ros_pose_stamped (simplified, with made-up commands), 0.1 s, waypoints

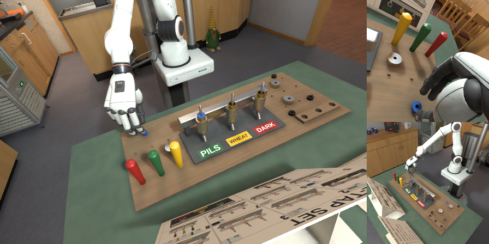R 501 -304 65, 1 1 -100, 91 -42 0, 31, tips 21 40 177, 33 93 178, 9 92 178, -14 57 94, -30 55 85. Base. Camera 1019 -261 518, -69 16 -70, 36 92 -14
pose: {position: {x: 0.5007, y: -0.3039, z: 0.0652}, orientation: {x: -0.841, y: -0.541, z: -0.005, w: 0.001}}
gripper: {position: 0.0313}
thumb: {thumb_x: 0.0209, thumb_y: 0.0399, thumb_z: 0.1771}
index: {index_x: 0.0332, index_y: 0.0925, index_z: 0.1784}
middle: {middle_x: 0.0085, middle_y: 0.0923, middle_z: 0.1779}
ring: {ring_x: -0.0142, ring_y: 0.0572, ring_z: 0.0938}
little: {little_x: -0.0300, little_y: 0.0554, little_z: 0.0850}
base: {forward: 0.0000, left: 0.0000, turn_left: 0.000}

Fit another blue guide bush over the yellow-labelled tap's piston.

pose: {position: {x: 0.5001, y: -0.3038, z: 0.0556}, orientation: {x: -0.843, y: -0.538, z: -0.004, w: -0.001}}
thumb: {thumb_x: 0.0210, thumb_y: 0.0398, thumb_z: 0.1771}
middle: {middle_x: 0.0085, middle_y: 0.0924, middle_z: 0.1778}
ring: {ring_x: -0.0144, ring_y: 0.0579, ring_z: 0.0931}
little: {little_x: -0.0295, little_y: 0.0555, little_z: 0.0850}
base: {forward: 0.0000, left: 0.0008, turn_left: 0.000}
